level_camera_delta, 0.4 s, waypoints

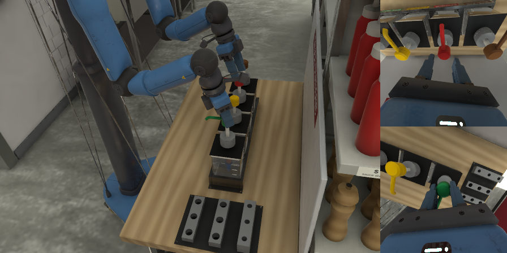R 48 657 791, 25 97 7, 26 0 -97, 32. L 110 635 1029, 29 94 -17, 50 0 87, 45. Base. Camera 920, -7 65 76, 99 10 0

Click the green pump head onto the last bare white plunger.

R501527500500500500487 L500500500 B500500500
